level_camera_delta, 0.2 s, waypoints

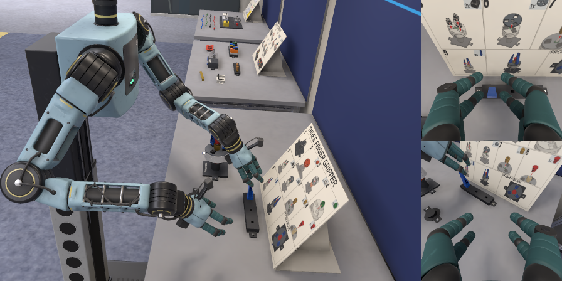R 57 699 783, 62 64 46, 59 0 -81, 60, tips 19 -38 131, 19 38 131, -19 38 131, -19 -38 131. L 193 727 1026, 57 82 -1, -2 0 -100, 28, tips 18 22 131, 19 -22 131, -19 -22 131, -19 22 131. Base. Camera 837, 3 50 87, 100 -6 0

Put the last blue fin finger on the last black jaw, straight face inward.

R501500500500499500499t500500500i500500500m500500500r500500500 L500520500499500499500t500500500i500500500m500499500r500501500 B500500500
